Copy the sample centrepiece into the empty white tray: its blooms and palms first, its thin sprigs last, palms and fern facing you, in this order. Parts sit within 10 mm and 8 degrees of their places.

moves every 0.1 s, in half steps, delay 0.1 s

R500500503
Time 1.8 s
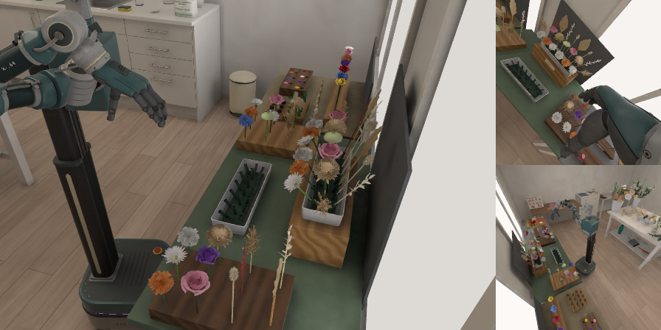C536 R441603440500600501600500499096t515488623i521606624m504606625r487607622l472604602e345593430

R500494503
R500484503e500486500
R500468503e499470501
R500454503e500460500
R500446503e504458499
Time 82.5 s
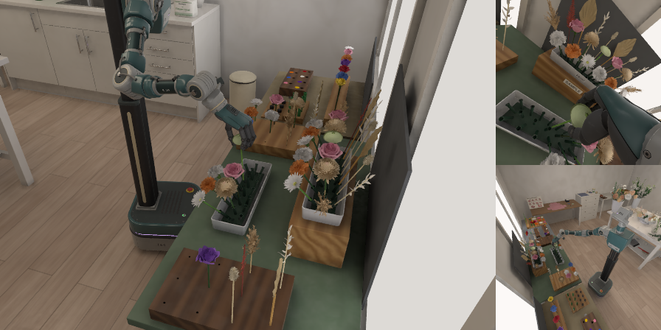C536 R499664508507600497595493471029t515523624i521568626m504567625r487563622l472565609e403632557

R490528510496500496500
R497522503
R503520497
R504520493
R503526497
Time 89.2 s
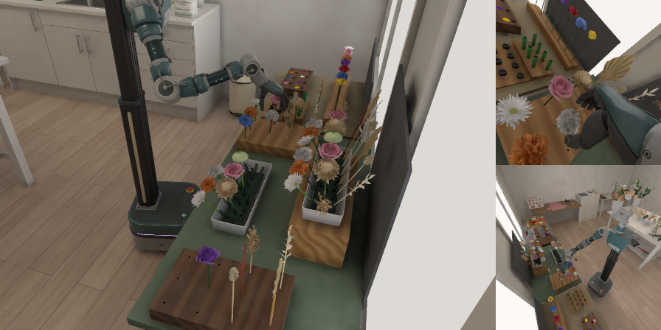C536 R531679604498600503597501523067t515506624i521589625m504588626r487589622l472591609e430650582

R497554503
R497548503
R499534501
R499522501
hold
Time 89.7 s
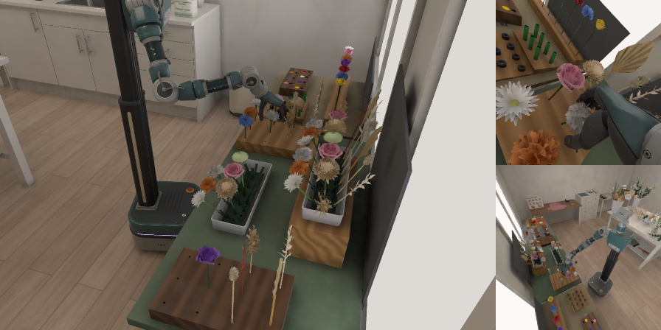C536 R531691604498600503597501523070t515505624i521590625m504589625r487590622l472591609e427653584

R497502503
hold
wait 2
Rt500506500i500495500m500494500r500495500l500494501
Rt500511500i500489500m500489500r500489500l500489501
Rt500512500i500488500m500488500r500489500l500490500
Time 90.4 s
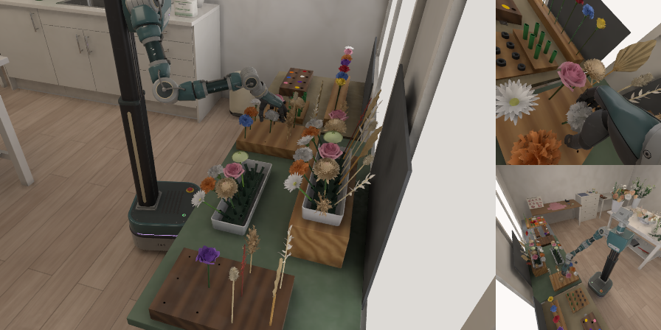C536 R530692604498600503597501523064t515508624i521587625m504586625r487587622l473586610e427653584

Rt500505500i500493500m500493500l500497498
Rt500504500i500498500m500499500r500495500l500497499
Rt500499500i500498500m500498500r500498500l500500499
Rt500503500i500496500m500497500r500497500l500497500
Rt500504500i500497500m500499500r500496500l500496500
Rt501513498i500494499m500498499r500495500
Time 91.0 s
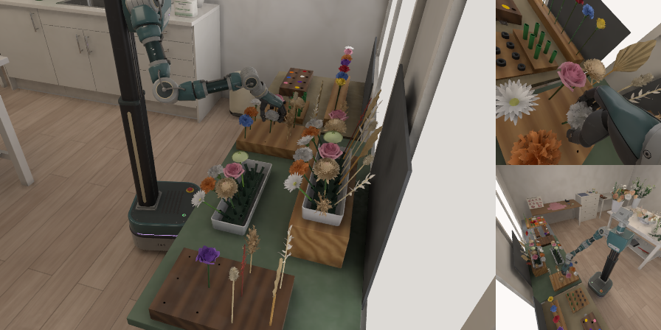C536 R530692604498600503597501523045t515516625i521576626m504576625r487576622l472578609e427653584

Rt502520496i499490498m500496499l500497500
R497492503i499489498
R499480501i499487498m500495500r500497500l500497500
R500460500t500510498r500496500l500496500
R499438501t499503500i500494499l500496500
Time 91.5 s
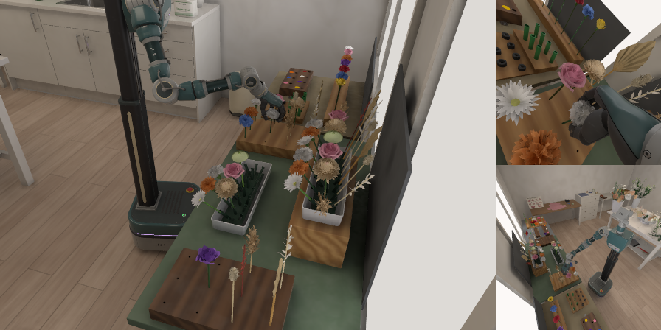C536 R530692604498600503597501523030t516527623i521572625m504572624r487571622l472574609e427653584

R494426494499500499500t499500501i500496500m500501501
R487424484496500496500t500499501i500497500
R475432463489502491500t500499500i500498500m500502500
R461444440482504484500t500499500i500499500
R452460421475504480500t500499500m500501500e430486457
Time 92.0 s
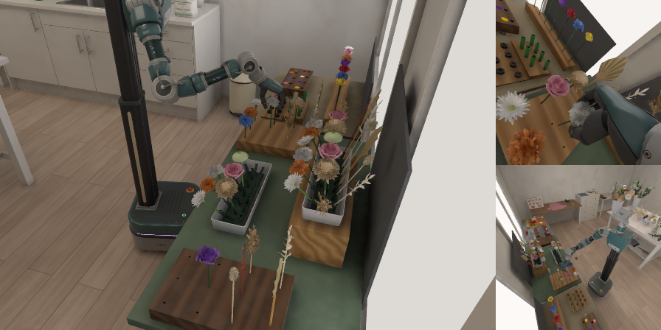C536 R529674600501600499597499523032t514524624i521571625m504571625r487567622l472569609e427649578

R450476412472504477500t501500500i500498500m500499500r500498500l500498500
R448490411472506477500m500499500
R447504412470506476500i500499500
R440520422470506476500
R430534435472506474500
